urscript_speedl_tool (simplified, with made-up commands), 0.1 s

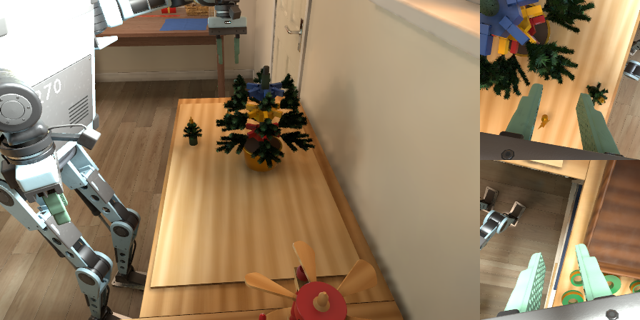R -310 403 388, 0 100 1, 49 0 -87, 34. L -34 350 968, 2 98 -20, -100 1 -8, 38. Base. Camera 700, 0 61 79, 100 0 0

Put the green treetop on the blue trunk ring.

right: speedl(in_tool([0.000, 0.000, 0.000, 0.00, 0.00, 0.00]), a=5)
right: rq_move(177)
left: speedl(in_tool([-0.109, 0.244, 0.158, -0.02, -0.29, -0.04]), a=5)
left: rq_move(167)
set_base([0.000, 0.000, 0.00])
